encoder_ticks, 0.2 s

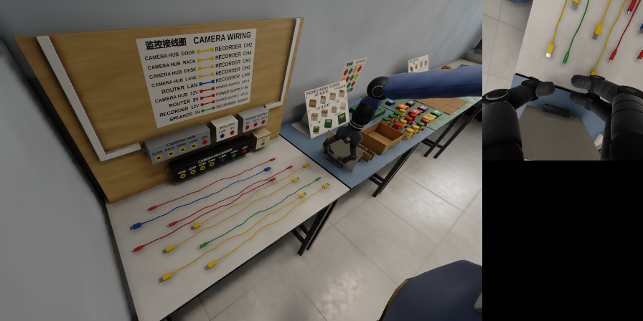R joints 35 91 -59 101 -60 3 89, 522 -720 144, 9 14 -99, 98 17 11, 24, tips 0 -24 159, 15 22 160, -15 22 160. Torso joints 883. Base. Camera 288 185 822, 51 -53 -68, -68 -73 6
2442,3080,1379,3196,1367,2077,3066,24,0,-24,159,15,22,160,-15,22,160,883,0,0,2048

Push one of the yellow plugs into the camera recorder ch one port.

2439,3055,1380,3185,1359,2065,3092,24,0,-24,158,15,22,160,-15,22,160,883,0,0,2048
